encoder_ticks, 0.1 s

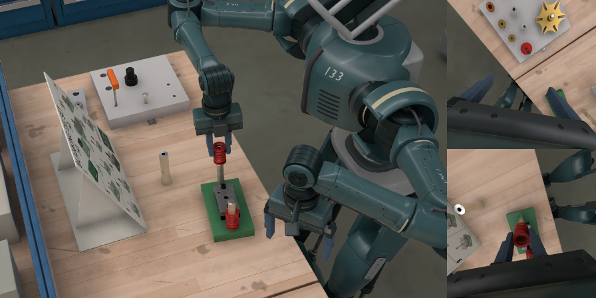R joints 95 26 -91 115 -85 89 9, 358 -47 155, -1 0 -100, -99 16 1, 31. L joints 99 82 -77 120 -76 108 -98, 338 360 243, -1 -2 -100, 66 -75 1, 110. Torso joints 425. Base. Camera 769 1204 1343, -24 -70 -67, -94 34 -3
3127,2346,1017,3362,1081,3064,2147,31,3177,2982,1169,3419,1179,3273,932,110,425,0,0,2048

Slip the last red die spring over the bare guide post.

3118,2347,1009,3362,1067,3056,2146,27,3177,2982,1169,3419,1179,3273,932,110,425,0,0,2048
